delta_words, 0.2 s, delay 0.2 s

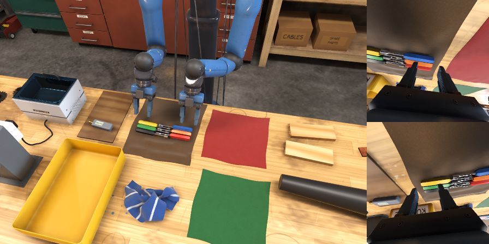R -213 858 747, -12 89 -44, 97 1 -25, 50. L -11 860 694, -12 89 -45, 97 0 -25, 50. Camera 1799, -3 78 62, 100 4 0

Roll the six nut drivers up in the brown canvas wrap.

R left 23 down 1 near 72 tipaway 6 tipright 2 L left 12 near 75 tipaway 6 tipright 2
